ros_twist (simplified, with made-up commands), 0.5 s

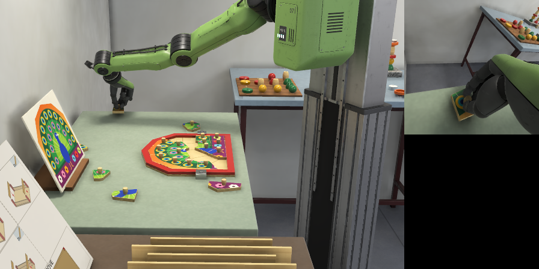R 359 -683 822, 5 -20 -98, -93 -36 3, 3, tips 15 35 124, 24 56 126, 6 51 125, -10 40 63. Base. Camera 1057 1159 1404, -47 -82 -34, -87 50 1

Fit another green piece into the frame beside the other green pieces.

twist: {linear: {x: -0.020, y: 0.023, z: 0.064}, angular: {x: -0.09, y: 0.27, z: 0.47}}
gripper: {position: 0.000}
thumb: {thumb_x: 0.000, thumb_y: 0.001, thumb_z: -0.001}
index: {index_x: 0.000, index_y: 0.002, index_z: 0.002}
middle: {middle_x: 0.002, middle_y: 0.002, middle_z: 0.001}
ring: {ring_x: 0.000, ring_y: 0.002, ring_z: -0.004}
cmd_vel: {linear: {x: 0.000, y: 0.000}, angular: {z: 0.000}}
